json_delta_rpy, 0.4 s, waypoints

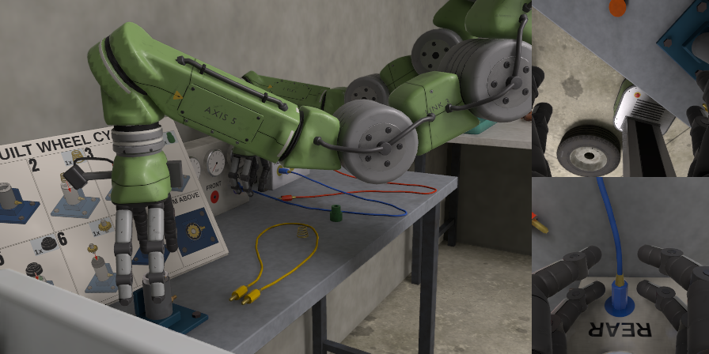R 602 -350 59, 6 -2 -100, 34 94 0, 30, tips 19 -23 147, 18 23 146, -18 23 147, -18 -23 146. L 536 377 168, 0 0 -100, 28 -96 0, 126, tips 18 74 147, 18 -74 147, -18 -74 147, -18 74 147. Base. Camera 235 976 453, 23 -94 -26, -97 -23 -4

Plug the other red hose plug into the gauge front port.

{"right": {"position": {"x": -15.7, "y": -5.2, "z": 31.7}, "rotation": {"roll": 0.0, "pitch": 0.0, "yaw": 3.0}, "index": {"index_x": 0.0, "index_y": -0.1, "index_z": 0.1}, "middle": {"middle_x": 0.0, "middle_y": -0.4, "middle_z": -0.1}, "ring": {"ring_x": 0.0, "ring_y": 0.2, "ring_z": 0.0}}, "left": {"position": {"x": 0.1, "y": 0.0, "z": 0.0}}, "base": {"forward": 0.2, "left": 0.0, "turn_left": 0.0}}
